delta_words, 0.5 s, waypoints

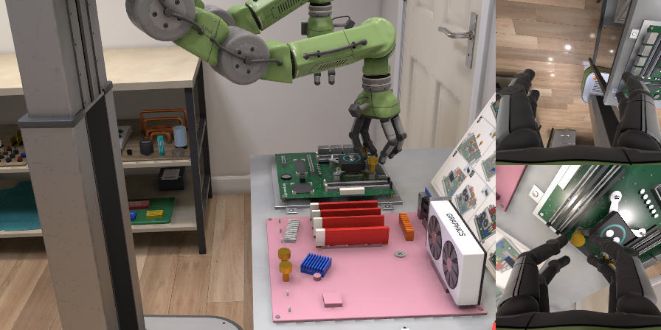R 266 518 1202, 5 100 -2, -72 5 69, 29, tips 19 -23 147, 18 22 147, -18 22 147, -18 -22 146. L 174 420 1534, 0 100 0, 6 0 -100, 126, tips 18 74 147, 18 -74 147, -18 -74 147, -18 74 147. Base. Camera 588, -2 41 91, 100 4 0

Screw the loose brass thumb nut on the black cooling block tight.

R left 19 away 4 tipnear 2 ccw 67 tipleft 1 open 1t500500500i500500500m500499499r500500500 L right 0 tipaway 0 B500500500
